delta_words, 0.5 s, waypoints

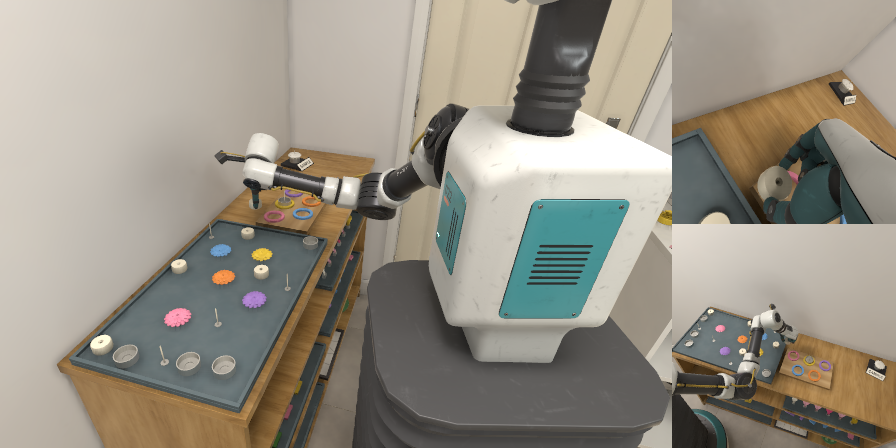R -219 546 1020, -7 100 0, -20 -2 98, 20, tips 15 22 125, 15 69 125, 7 44 66, -10 41 59, -22 41 54. Base. Camera 650, 2 52 85, 100 -4 0

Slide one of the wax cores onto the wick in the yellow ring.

R right 66 up 1 away 120 cw 4 close 15t500506499i501494499m500500500r500500500l501500501 B500500500
